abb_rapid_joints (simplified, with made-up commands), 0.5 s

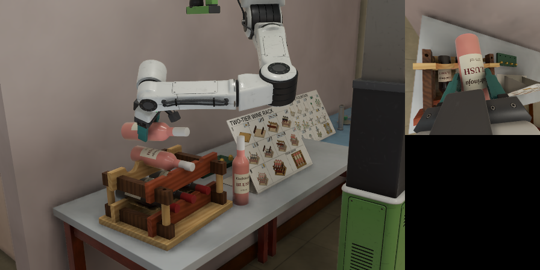R joints -137 66 94 97 -102 -79 24, 487 380 290, 51 -32 -80, 20 -86 47, 56. Torso joints 601. Base. Camera -464 1176 619, 65 -71 -27, -74 -67 -3
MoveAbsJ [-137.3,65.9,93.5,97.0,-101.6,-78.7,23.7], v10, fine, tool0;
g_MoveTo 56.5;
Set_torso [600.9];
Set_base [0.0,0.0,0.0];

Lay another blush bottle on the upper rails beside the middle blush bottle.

MoveAbsJ [-133.7,59.8,93.1,78.5,-103.4,-79.3,45.5], v200, fine, tool0;
g_MoveTo 46.5;
Set_base [-0.1,0.0,0.0];
